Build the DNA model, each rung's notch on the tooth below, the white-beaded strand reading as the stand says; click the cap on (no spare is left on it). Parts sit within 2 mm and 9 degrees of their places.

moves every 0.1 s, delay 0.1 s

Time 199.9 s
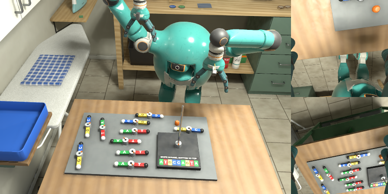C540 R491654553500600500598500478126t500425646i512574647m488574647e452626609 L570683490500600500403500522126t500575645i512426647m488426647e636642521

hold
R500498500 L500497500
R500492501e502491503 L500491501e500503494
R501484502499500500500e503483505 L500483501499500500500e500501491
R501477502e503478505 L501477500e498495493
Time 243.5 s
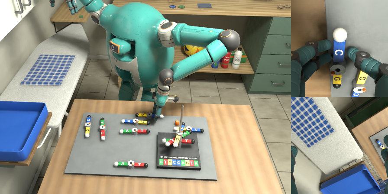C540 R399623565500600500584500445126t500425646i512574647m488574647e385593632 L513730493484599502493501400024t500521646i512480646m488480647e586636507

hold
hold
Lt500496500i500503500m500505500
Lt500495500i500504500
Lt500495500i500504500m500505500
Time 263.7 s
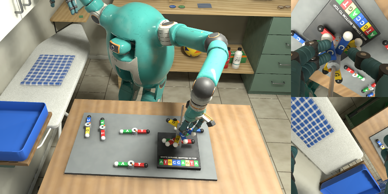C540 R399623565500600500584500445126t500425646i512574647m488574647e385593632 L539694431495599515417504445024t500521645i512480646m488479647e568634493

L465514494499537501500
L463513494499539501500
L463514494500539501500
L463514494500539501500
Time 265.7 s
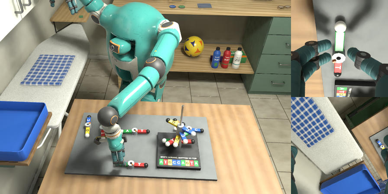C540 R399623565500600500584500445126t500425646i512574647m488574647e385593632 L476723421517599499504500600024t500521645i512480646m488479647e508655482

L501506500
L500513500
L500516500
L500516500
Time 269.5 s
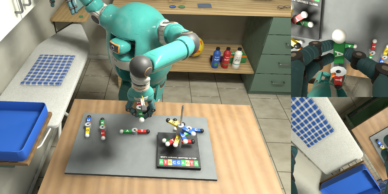C540 R399623565500600500584500445126t500425646i512574647m488574647e385593632 L497673435499599514402501482012t500514645i512485646m488486646e543626486

L541480512500460499500
L543485510501460499500
L544490508501461500500e538497521
L544494507501461499500
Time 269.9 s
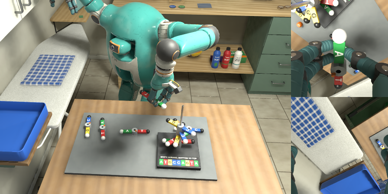C540 R399623565500600500584500445126t500425646i512574647m488574647e385593632 L514664441492599510429502429012t500514645i512485646m488486646e562623494

L543497507501461499500
L541499505501465499500
L538501502500473499500
L531502499500484499500
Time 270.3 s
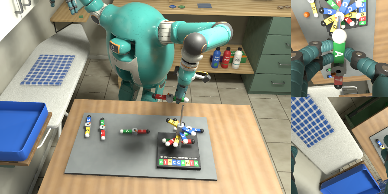C540 R399623565500600500584500445126t500425646i512574647m488574647e385593632 L533662443488599505479503402012t500514645i512485646m488486646e577625503

L524501497500493500500
L515502497
L506503499
L501503500
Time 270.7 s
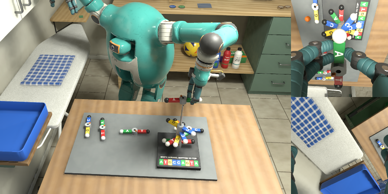C540 R399623565500600500584500445126t500425646i512574647m488574647e385593632 L544663443488599503494502400012t500514645i512485646m488486646e582627506

hold
hold
hold
L500504500
L500507500
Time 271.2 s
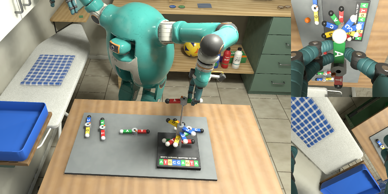C540 R399623565500600500584500445126t500425646i512574647m488574647e385593632 L544664443488599503494502400012t500514645i512485646m488486646e582627506

L500509500
L500509500
L500509500
L500510500
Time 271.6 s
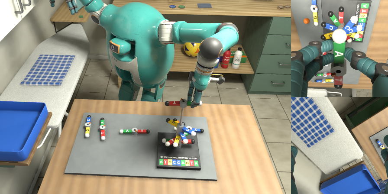C540 R399623565500600500584500445126t500425646i512574647m488574647e385593632 L544667443488599503494502400012t500514645i512485646m488486646e583628507

L500515500501500501500
L500520500
L500528500
L500534500
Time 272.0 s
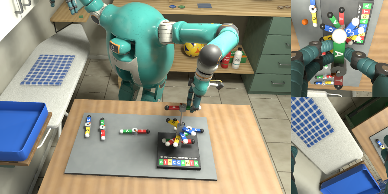C540 R399623565500600500584500445126t500425646i512574647m488574647e385593632 L544674443487599504494503400012t500514645i512485646m488486646e584629507

L500534500499500501500
L500531500
L500523500500500501500
L500515500
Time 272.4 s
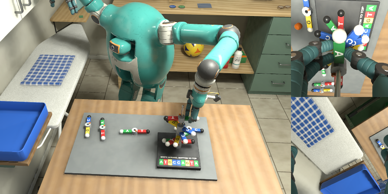C540 R399623565500600500584500445126t500425646i512574647m488574647e385593632 L544688443487599503494503400012t500514645i512485646m488486646e586631508

L500510500
L500507500
hold
hold
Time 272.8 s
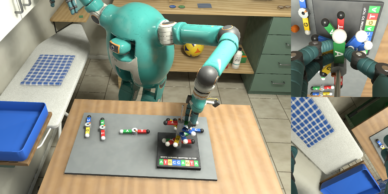C540 R399623565500600500584500445126t500425646i512574647m488574647e385593632 L544693443486599504494503400012t500514645i512485646m488486646e586632508

hold
Lt500493498i500506498m500506498
Lt500499500i500501500m500501500
Lt500501500i500498500m500498500
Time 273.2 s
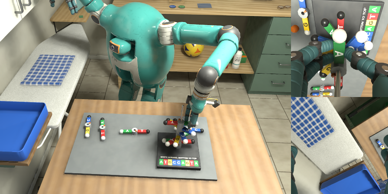C540 R399623565500600500584500445126t500425646i512574647m488574647e385593632 L544694443486599504494503400012t500515645i512485646m488485646e586632508

Lt500502500i500497500m500497500
Lt500503500i500497500m500497500
hold
Lt500502500m500498500
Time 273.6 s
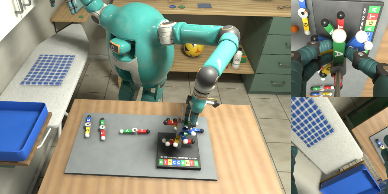C540 R399623565500600500584500445126t500425646i512574647m488574647e385593632 L544694443486599504494503400020t500518645i512481647m488482647e586632508

Lt500502500
Lt500502500
Lt500502500m500499500
L500496500i500499500
L501488500
L502477500
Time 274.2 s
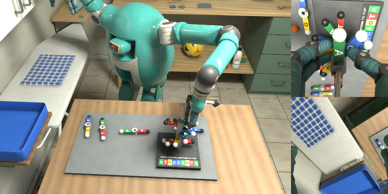C540 R399623565500600500584500445126t500425646i512574647m488574647e385593632 L544692443486599504494503400023t500521645i512481647m488480647e586632508

L502467501500501500500
L501459501500504500500
L499454500500507500500
L493455501500509500500
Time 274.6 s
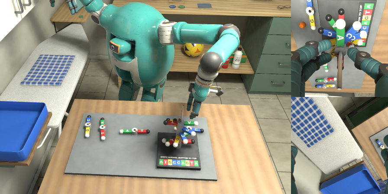C540 R399623565500600500584500445126t500425646i512574647m488574647e385593632 L545674443486599504488503401023t500521645i512480647m488480647e584629508

L485462503500511500500e486489492
L474472506500512500500e485488492
L463482508500513500500
L455492510500515500500
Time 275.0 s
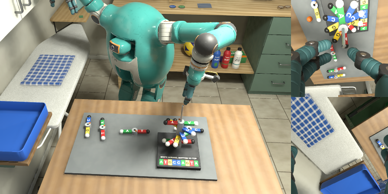C540 R399623565500600500584500445126t500425646i512574647m488574647e385593632 L536662445487599506473502404023t500521645i512480647m488480647e580626505

L449499511500516500500
L447506511500516500500
L447511511500516501500
L448516511500516501500
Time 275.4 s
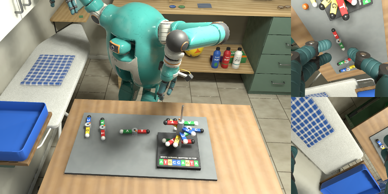C540 R399623565500600500584500445126t500425646i512574647m488574647e385593632 L514662449489599509451502413023t500521645i512480647m488480647e571623499

L450520511500516501500e473498487
L451524510500517501500e472498487
L453527509499516501500
L455530509500516501500
